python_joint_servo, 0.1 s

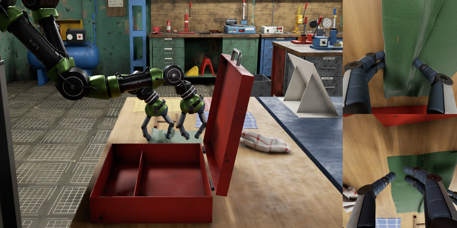R joints -9 32 68 -7 -60 -170, 721 -132 72, 0 0 -100, -100 0 0, 18, tips 0 -18 145, 12 17 147, -12 17 147. L joints -28 15 85 -21 -62 -149, 590 -3 23, 6 0 -100, 100 0 6, 61, tips 0 38 145, 12 -39 147, -12 -39 146. Torso joints 681. Base. Camera 671 -1552 545, -2 96 -27, 100 2 0
right.servo_j([-0.155, 0.558, 1.189, -0.116, -1.055, -2.964])
right.gripper.move(0.018)
right.move_thumb(0.000, -0.018, 0.145)
right.move_index(0.012, 0.017, 0.147)
right.move_middle(-0.012, 0.017, 0.147)
left.servo_j([-0.485, 0.264, 1.483, -0.371, -1.074, -2.595])
left.gripper.move(0.061)
left.move_thumb(0.000, 0.038, 0.145)
left.move_index(0.012, -0.039, 0.147)
left.move_middle(-0.012, -0.039, 0.146)
torso.move(0.681)
base.move(0.000, 0.000, 0.000)

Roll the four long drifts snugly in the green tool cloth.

left.servo_j([-0.500, 0.226, 1.519, -0.420, -1.025, -2.559])
left.gripper.move(0.045)
left.move_thumb(0.000, 0.031, 0.145)
left.move_index(0.012, -0.034, 0.147)
left.move_middle(-0.012, -0.034, 0.146)
